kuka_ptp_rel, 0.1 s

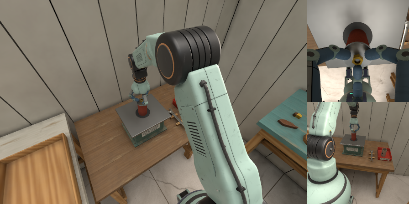R joints 4 31 86 1 55 119, 542 -34 261, 0 0 -100, -54 -84 0, 28, tips 0 -22 133, 19 11 132, -19 10 132. Torso joints 271. Base. Camera 43 171 820, 60 -34 -73, -49 -87 0

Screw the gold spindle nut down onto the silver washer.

PTP_REL {A1 0.01, A2 0.04, A3 -0.06, A4 -0.03, A5 0.03, A6 -11.89}
GRIP(29.1)
